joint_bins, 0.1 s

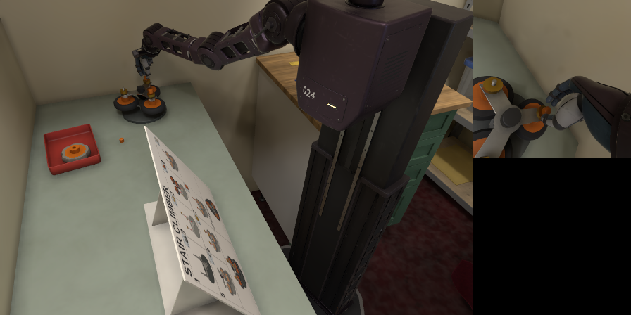R joints 0 54 63 41 12 -56 17, 169 -778 128, 0 0 -100, 6 -100 0, 22, tips 12 22 104, 20 56 105, 6 57 105, -8 34 49, -18 34 44. Torso joints 798. Base. Camera 629 371 746, -47 -60 -65, -80 61 2

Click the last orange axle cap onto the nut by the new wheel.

125 121 128 149 129 116 128 74 128 128 128 128 128 128 128 128 128 128 128 128 128 128 127 128 128 128 128
